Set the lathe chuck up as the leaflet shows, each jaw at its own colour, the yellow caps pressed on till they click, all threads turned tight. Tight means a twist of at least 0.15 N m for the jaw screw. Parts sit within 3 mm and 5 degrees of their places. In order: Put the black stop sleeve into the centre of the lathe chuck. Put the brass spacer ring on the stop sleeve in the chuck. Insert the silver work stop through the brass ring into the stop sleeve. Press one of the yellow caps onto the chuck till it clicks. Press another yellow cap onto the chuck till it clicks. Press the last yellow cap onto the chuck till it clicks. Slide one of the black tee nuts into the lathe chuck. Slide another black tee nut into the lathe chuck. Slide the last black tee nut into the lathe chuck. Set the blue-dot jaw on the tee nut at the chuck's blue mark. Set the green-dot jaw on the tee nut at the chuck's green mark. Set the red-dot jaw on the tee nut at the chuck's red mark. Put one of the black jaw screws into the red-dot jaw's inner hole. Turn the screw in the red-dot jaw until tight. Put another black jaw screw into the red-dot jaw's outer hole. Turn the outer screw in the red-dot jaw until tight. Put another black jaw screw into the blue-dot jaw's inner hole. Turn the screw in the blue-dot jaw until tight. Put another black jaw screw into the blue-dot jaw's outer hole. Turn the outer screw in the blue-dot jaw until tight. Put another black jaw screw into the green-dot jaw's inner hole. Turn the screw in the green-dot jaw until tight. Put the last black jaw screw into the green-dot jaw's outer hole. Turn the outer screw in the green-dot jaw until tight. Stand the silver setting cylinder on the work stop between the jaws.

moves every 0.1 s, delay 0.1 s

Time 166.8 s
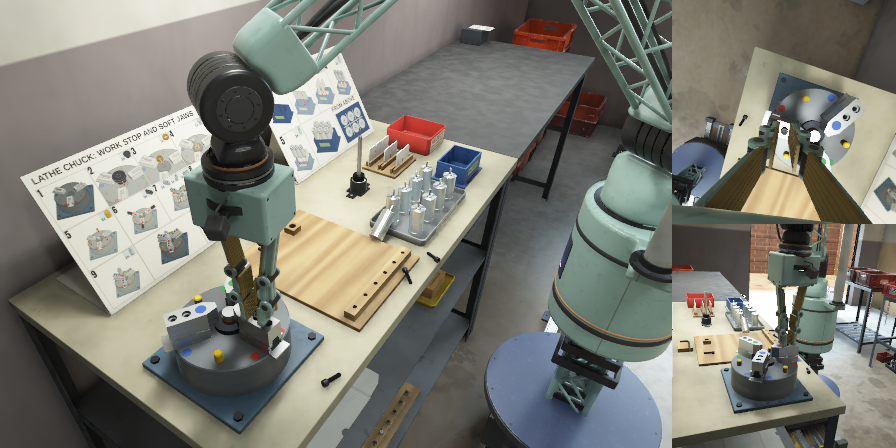C536 R468638381500600500406500534018e562495423

R500500500500458500500
R500500500500458500500
R500500501500458500500
R500500500500459500500
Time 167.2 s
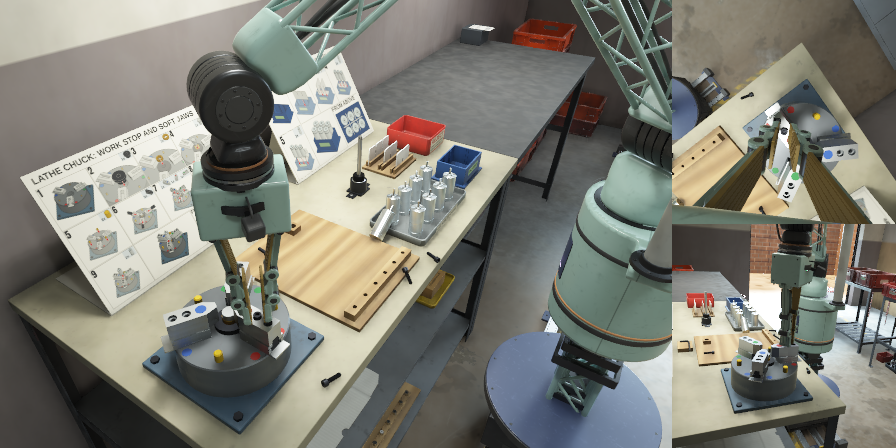C536 R468638381500600500406500466018e562496423

R500500500500459500500
R500500500500459500500
R500500500500458500500
R500500500500462500500
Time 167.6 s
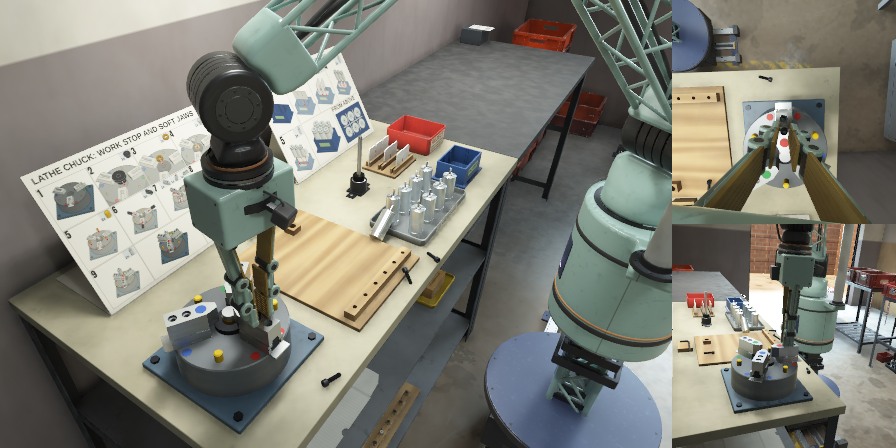C536 R468638381500600500436500423018e562496423

R500500500500477500500
R500500500500492500500
hold
hold
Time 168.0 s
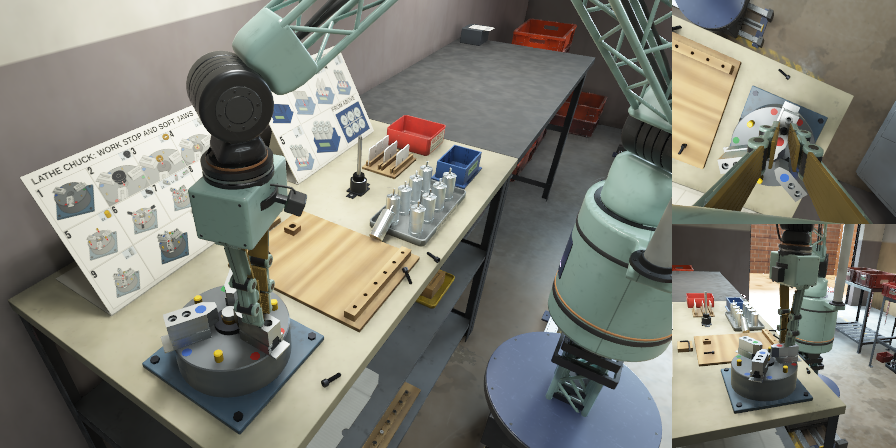C536 R468638381500600500468500405018e562496422

R500500500500501500482
hold
hold
hold
hold
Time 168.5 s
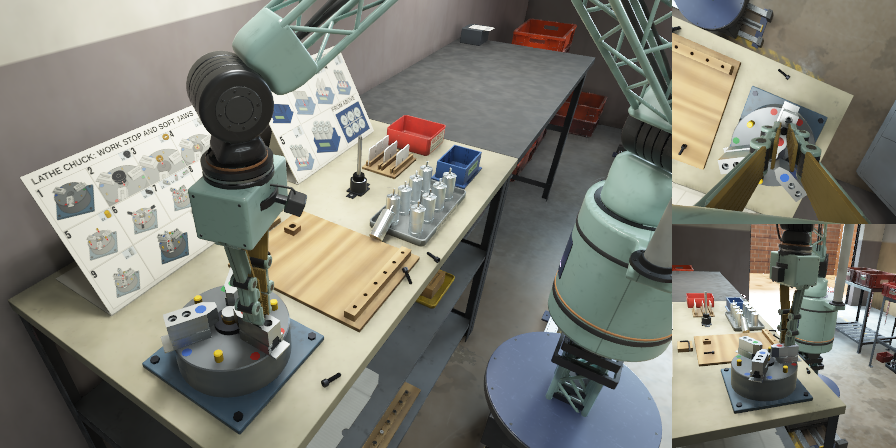C536 R468638381500600500467500406012e562496422

hold
R500500500500504500500
R500500500500518500500
R500500500500533500500
